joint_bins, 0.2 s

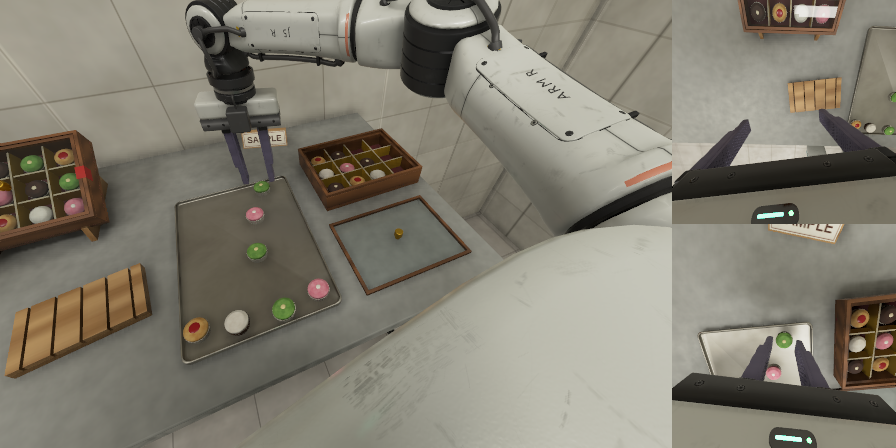R joints 101 18 -104 57 -75 87 61, 597 -152 50, 0 0 -100, -41 -91 0, 41. L joints 129 45 -113 85 -64 98 -144, 484 290 202, 0 0 -100, 0 -100 0, 128. Torso joints 285. Head -33 49. Camera 135 -43 411, 55 -36 -76, -55 -84 0

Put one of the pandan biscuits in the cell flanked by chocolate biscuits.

124 128 127 129 126 124 129 76 128 128 128 128 128 128 128 255 128 128 128
